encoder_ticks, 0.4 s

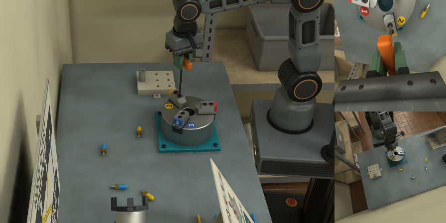R joints -12 3 99 0 79 -111, 439 84 239, 0 0 -100, 83 55 0, 17. Torso joints 442. Base. Camera 469 1470 1162, 0 -78 -63, -100 -4 5
1907,2078,3171,2047,2942,783,17,442,0,0,2048

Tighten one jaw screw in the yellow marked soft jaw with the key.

1907,2079,3175,2048,2937,296,0,442,0,0,2048
